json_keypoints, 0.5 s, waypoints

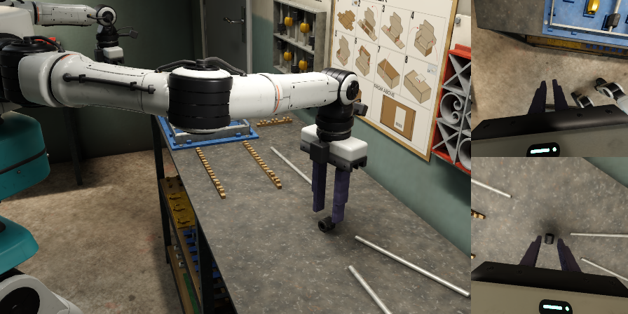R 373 -639 47, 0 0 -100, -38 -93 1, 42. L 625 217 81, 0 0 -100, -42 -91 0, 17. Base. Camera -388 -918 552, 75 49 -43, 54 -84 -2
{"right": {"points": [373.2, -638.4, 166.7, 384.7, -610.2, 46.6, 361.1, -667.7, 46.9]}, "left": {"points": [625.4, 216.2, 201.5, 617.3, 199.9, 81.4, 632.6, 233.2, 81.5]}, "base": [0.0, 0.0, 0.000]}

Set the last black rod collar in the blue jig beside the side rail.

{"right": {"points": [372.8, -637.8, 142.7, 376.8, -628.1, 22.6, 368.4, -648.6, 22.8]}, "left": {"points": [625.3, 216.4, 201.4, 617.1, 200.1, 81.3, 632.4, 233.4, 81.4]}, "base": [0.1, 0.0, 0.000]}
